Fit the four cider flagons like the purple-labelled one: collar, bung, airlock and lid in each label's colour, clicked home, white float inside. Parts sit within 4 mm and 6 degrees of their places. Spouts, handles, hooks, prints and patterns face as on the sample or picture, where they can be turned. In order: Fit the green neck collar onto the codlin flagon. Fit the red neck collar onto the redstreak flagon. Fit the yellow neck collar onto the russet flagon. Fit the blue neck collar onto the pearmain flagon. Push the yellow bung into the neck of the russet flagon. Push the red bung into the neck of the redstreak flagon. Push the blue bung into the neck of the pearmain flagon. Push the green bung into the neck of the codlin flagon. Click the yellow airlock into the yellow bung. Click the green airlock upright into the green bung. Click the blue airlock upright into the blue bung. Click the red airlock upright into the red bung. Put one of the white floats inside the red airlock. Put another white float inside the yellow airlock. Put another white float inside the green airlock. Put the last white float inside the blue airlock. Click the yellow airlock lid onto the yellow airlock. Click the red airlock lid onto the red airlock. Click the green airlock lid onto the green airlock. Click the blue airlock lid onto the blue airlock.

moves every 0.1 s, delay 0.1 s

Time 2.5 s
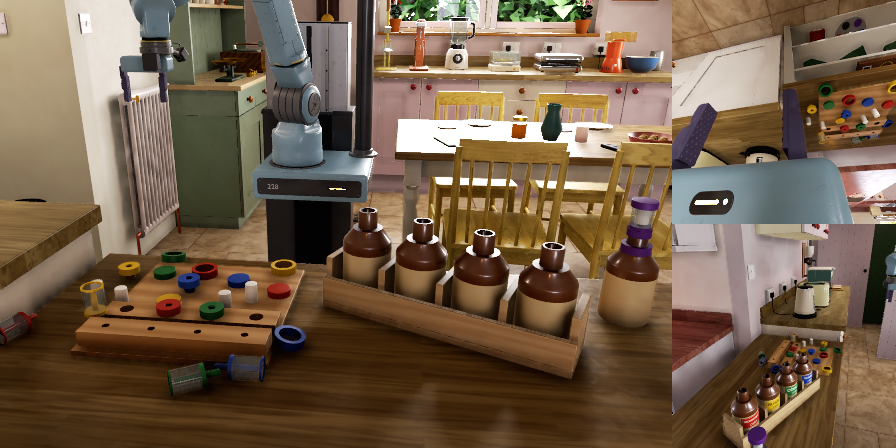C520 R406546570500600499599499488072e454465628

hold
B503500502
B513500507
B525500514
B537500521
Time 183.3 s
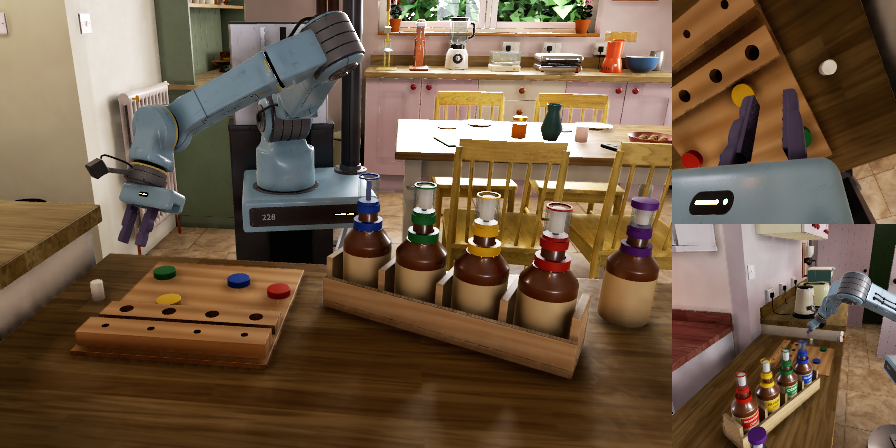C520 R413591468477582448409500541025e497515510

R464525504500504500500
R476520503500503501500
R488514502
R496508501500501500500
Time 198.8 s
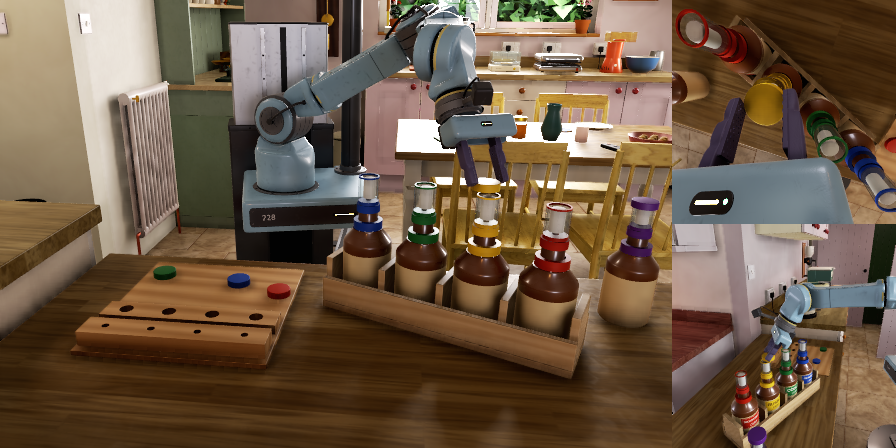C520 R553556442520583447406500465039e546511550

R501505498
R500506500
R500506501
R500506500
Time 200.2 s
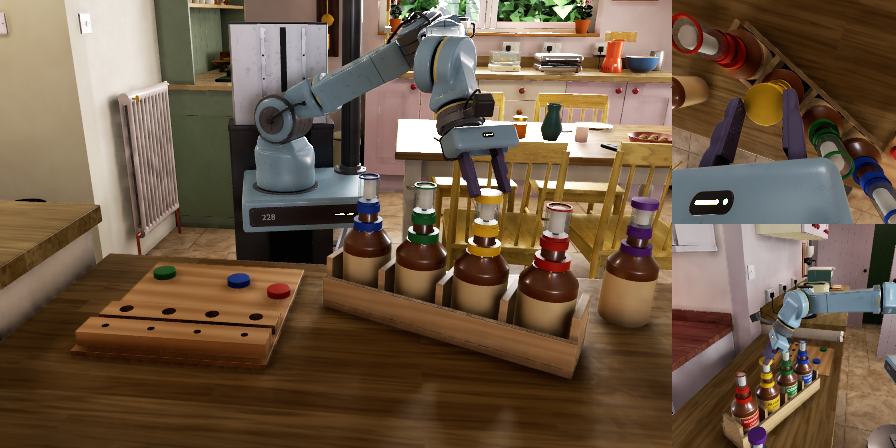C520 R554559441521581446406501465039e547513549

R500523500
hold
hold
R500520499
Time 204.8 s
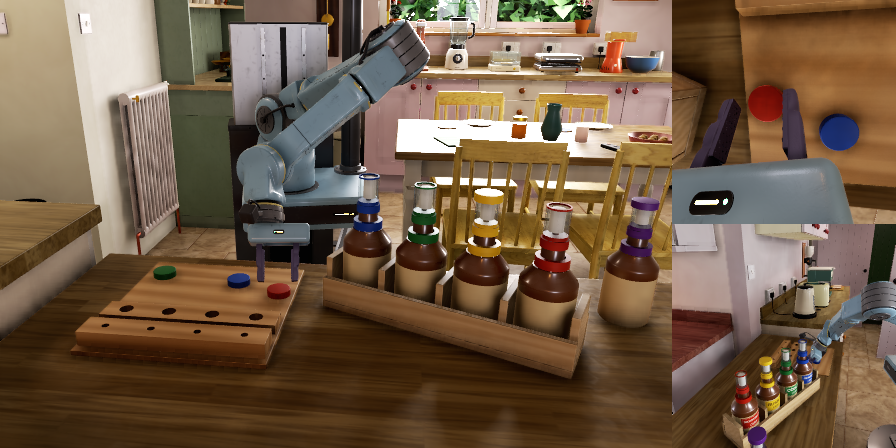C520 R473607468504582443400500494045e530518526

R501512502
R500510501
R500506500500500500486
R501503500
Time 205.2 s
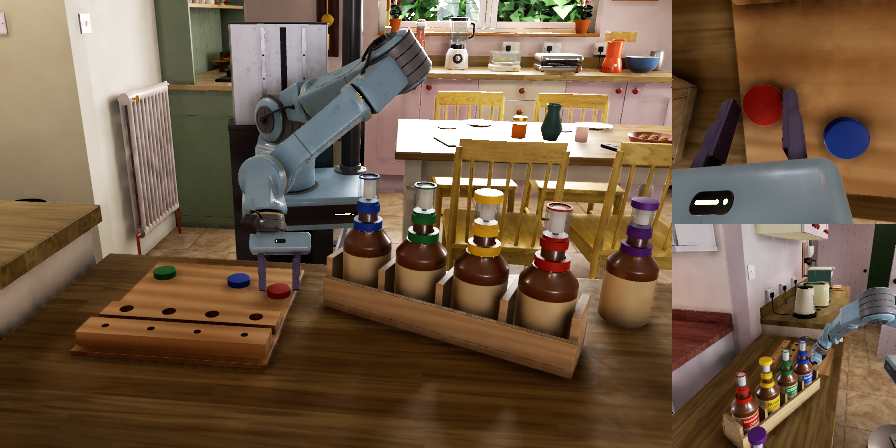C520 R473611468504582443400500494045e531522525

R501501500
R501500500
R501500500
R501500500
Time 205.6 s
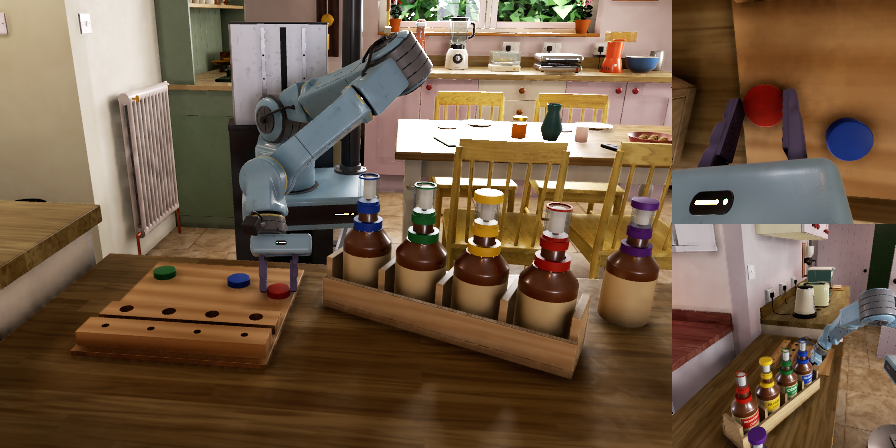C520 R474612468504582443400500494039e531522525

hold
hold
R500496500
R500490500
R502480499
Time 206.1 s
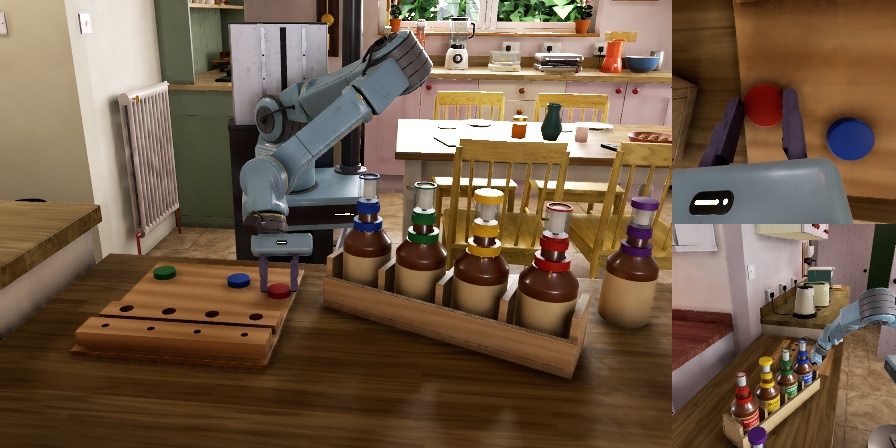C520 R474611468504582443400500494039e531522525

R504471498500499500500e499475514
R508462497500498500500
R512456496500498500500
R515453496500498500500
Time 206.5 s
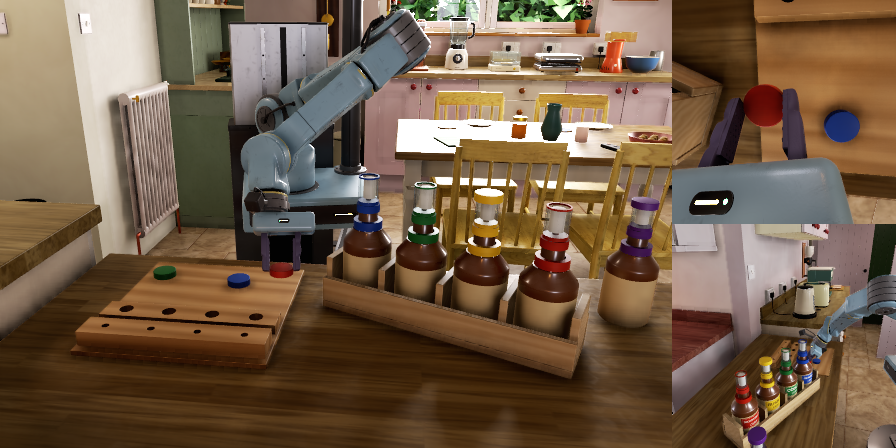C520 R476599467505582443400500492039e530511531

R516452495500497500500
R518451493500497500500e495468530
R519453493500497500500e498475528
R523455492500497501500
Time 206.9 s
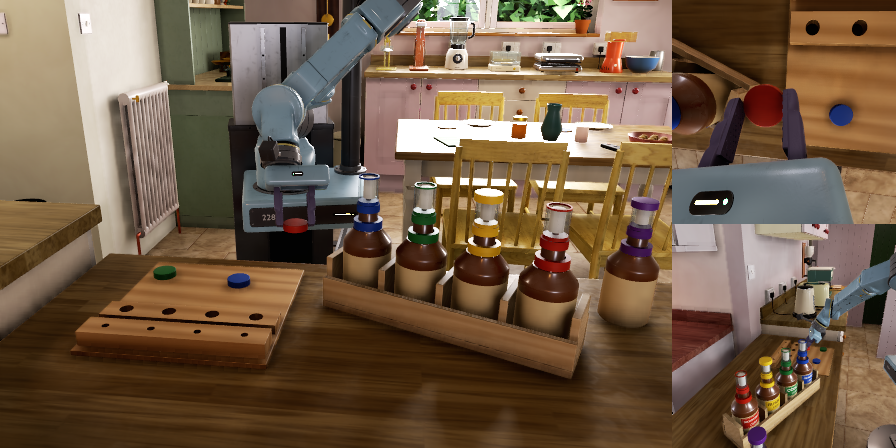C520 R483578465507582443401501488039e528495544

R525455492500496500500
R528458491500496500500
R529460490500496500500
R534464489500496500500
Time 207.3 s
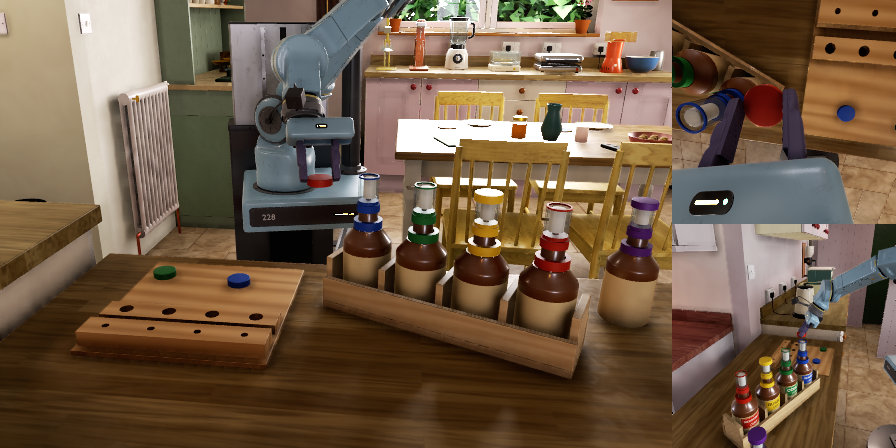C520 R494558462510582444401500483039e528487555

R537467488499496500500
R541473487499495500500
R544478486500495500500
R546484485500496500500
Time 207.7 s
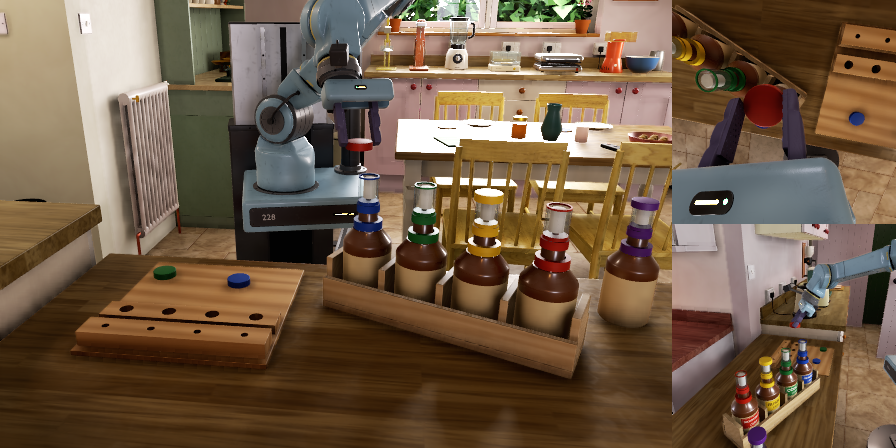C520 R510544457514582445403500476039e531487560

R548491485500496500500
R548498485500495499500
R548504485499495499500
R548510485499495500500e516525489
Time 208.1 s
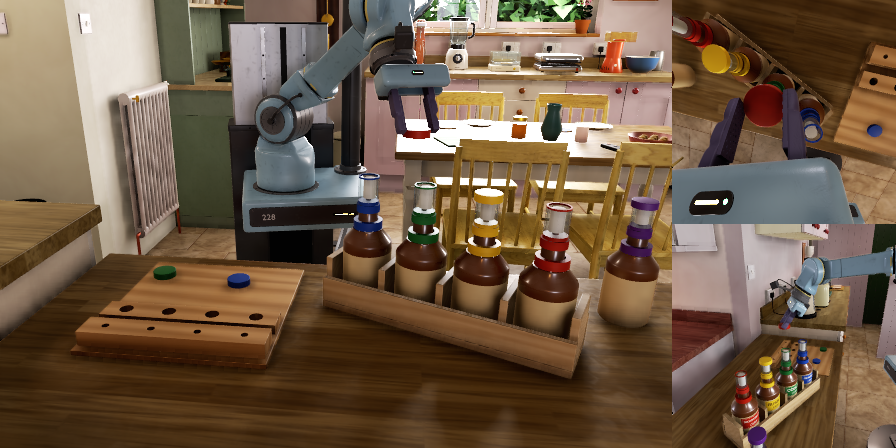C520 R530539450517582446405500470039e537493558

R548513485500496500500
R547518485500496500500
R544521487499496500500
R542522488499497499500
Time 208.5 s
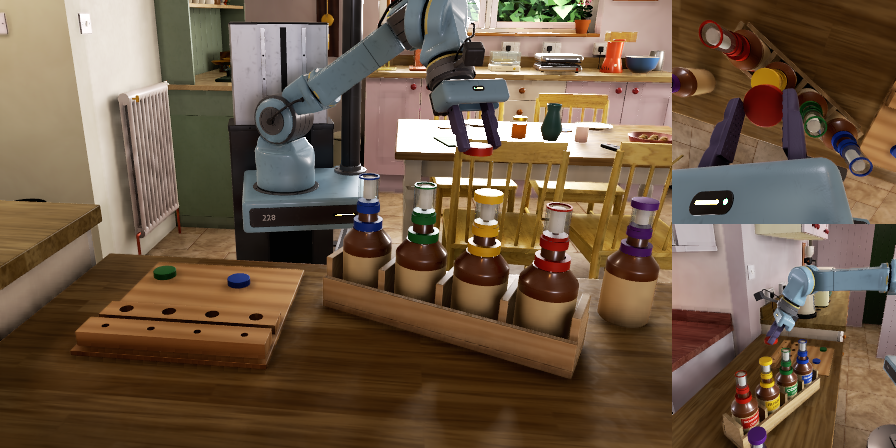C520 R552545444520582447407500464039e543504552

R539521488500497499500
R528516491
R516509495500498500500
R508503498
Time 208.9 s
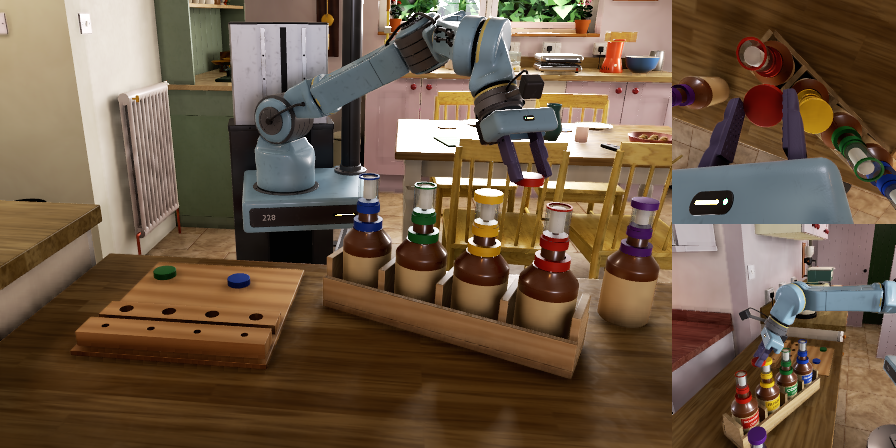C520 R568554439523582448408500460039e546515546

R502501499
hold
hold
R502500497
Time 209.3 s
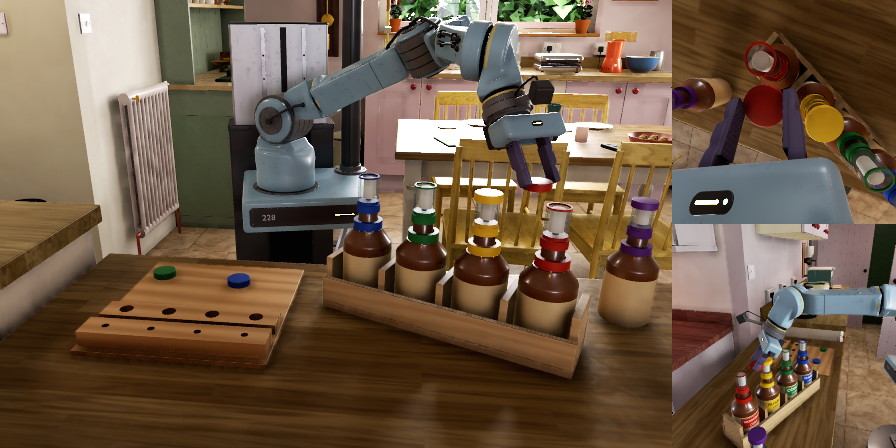C520 R570555438523582448409500459039e546516545

R504501493
R506502486
R508502481
R508503481
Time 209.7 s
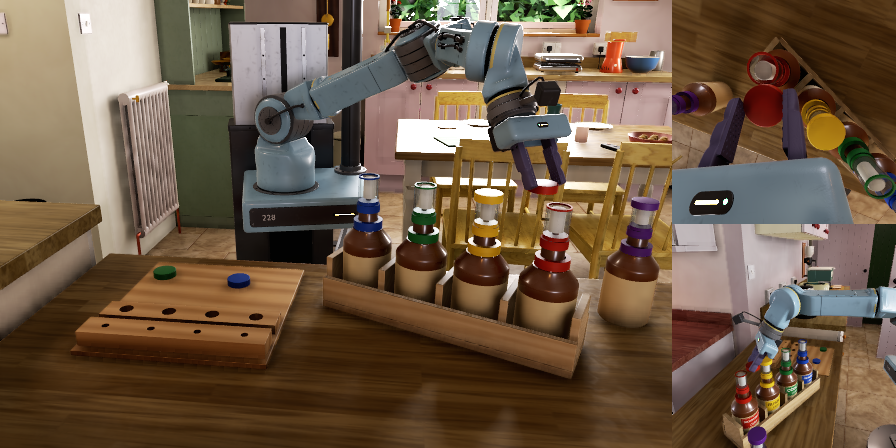C520 R571555435523582448409500459039e545519541

R507503484
R504503490
R502505496
R501505499
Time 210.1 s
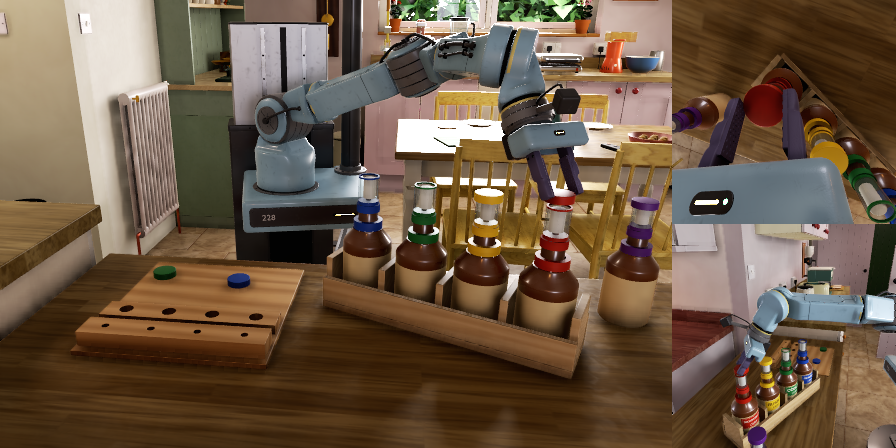C520 R574556429523583448409500459039e541525533

R501506500
R500506500
R500506500
R500504500
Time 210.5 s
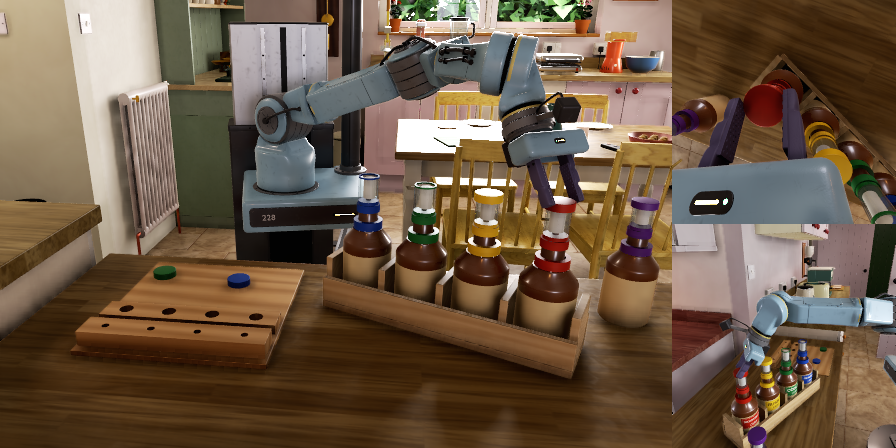C520 R574559428523582448409500459039e541526533

R500503500
hold
hold
R500506500
R500509500
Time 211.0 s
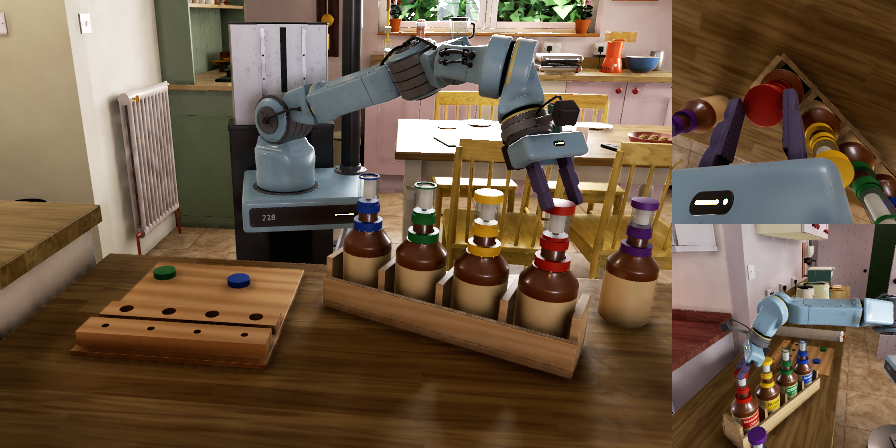C520 R574559428524582448409501459039e541526533

R500513499
R500518499
R499521499
R499523499
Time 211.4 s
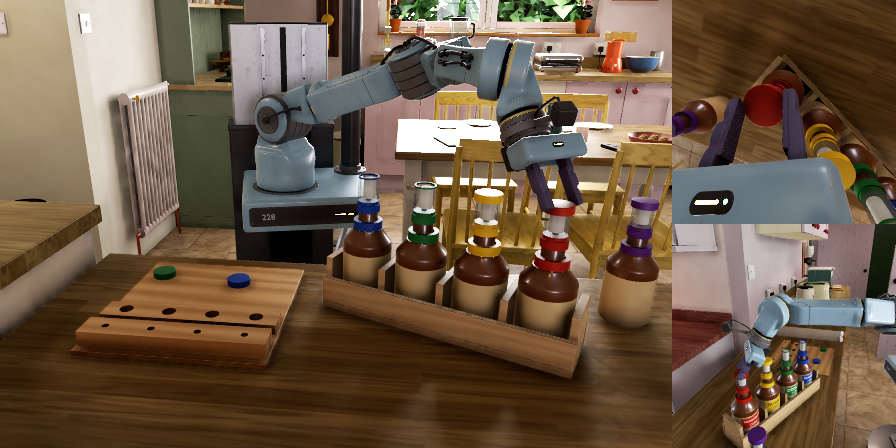C520 R575560428525581447409501459039e542525534

R500523499
hold
R500523499502500504500
hold
